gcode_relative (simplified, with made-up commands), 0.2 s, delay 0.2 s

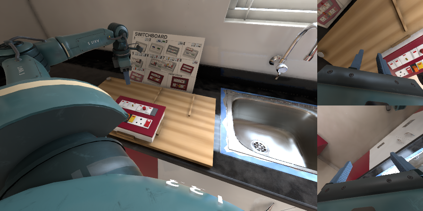R 390 -546 301, 0 0 -100, 0 100 0, 110. L 343 573 125, 0 0 -100, -38 -93 0, 38. Base. Head 47 43. Camera 85 61 469, 49 54 -69, 74 -68 0

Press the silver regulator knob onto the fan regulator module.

T2 G91 G1 X9.5 Y46.1 Z-10.2
